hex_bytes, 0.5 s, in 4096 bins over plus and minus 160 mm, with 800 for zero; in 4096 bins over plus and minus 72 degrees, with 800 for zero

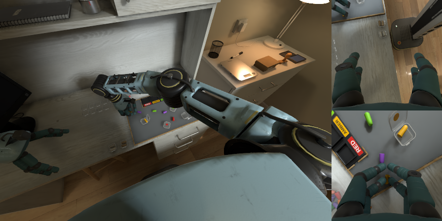R -192 534 339, 27 96 5, -21 12 -97, 1, tips 19 -9 131, 19 9 131, -19 11 131, -19 -9 131. L -380 400 92, 41 91 9, 21 1 -98, 112, tips 19 66 131, 19 -66 131, -19 -66 131, -19 66 131. Base. Head -22 57. Camera 564, 0 84 54, 100 0 0

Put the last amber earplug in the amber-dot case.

B5CA9C75D7A188BB57F8F8008008008008008008007EA8048007F4802800800800800800800000800800800800800800800800800800800800800800800800800
